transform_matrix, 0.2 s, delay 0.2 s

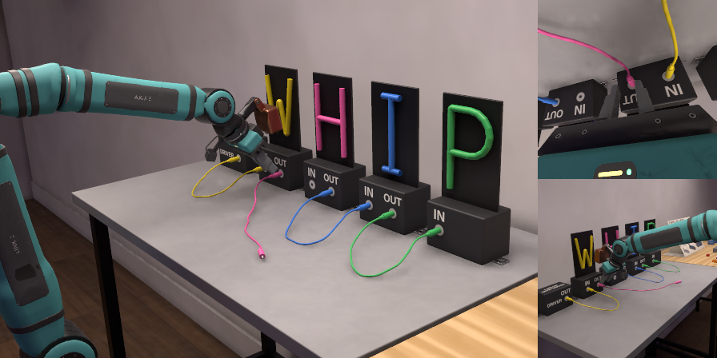R 622 152 70, 60 12 -79, -20 98 0, 27. Camera 108 -1462 579, 29 91 -30, 94 -32 -6
matrix: -0.770 -0.204 0.604 0.622 -0.163 0.979 0.123 0.152 -0.617 -0.004 -0.787 0.070; gripper: 0.027

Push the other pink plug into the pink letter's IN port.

matrix: -0.783 0.129 0.609 0.588 0.100 0.992 -0.081 0.089 -0.614 -0.002 -0.789 0.091
